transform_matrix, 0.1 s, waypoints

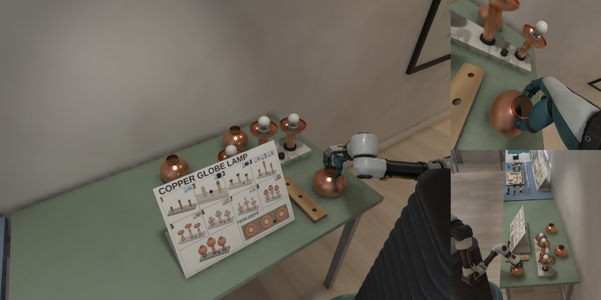R 277 -383 96, 0 0 -100, 36 -93 0, 52, tips 15 13 124, 24 81 126, 7 79 125, -10 41 66, -21 39 60. Base. Camera 467 458 857, 19 -75 -64, -98 -21 -5
matrix: 0.934 0.358 0.004 0.277 0.358 -0.934 -0.003 -0.383 0.003 0.004 -1.000 0.096; gripper: 0.052; thumb: 0.015 0.013 0.124; index: 0.024 0.081 0.126; middle: 0.007 0.079 0.125; ring: -0.010 0.041 0.066; little: -0.021 0.039 0.060
base: 0.000 0.000 0.000

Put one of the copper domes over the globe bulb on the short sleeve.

matrix: 0.934 0.357 -0.002 0.277 0.357 -0.934 0.001 -0.383 -0.002 -0.002 -1.000 0.095; gripper: 0.051; thumb: 0.015 0.011 0.124; index: 0.024 0.077 0.126; middle: 0.007 0.075 0.125; little: -0.021 0.039 0.059
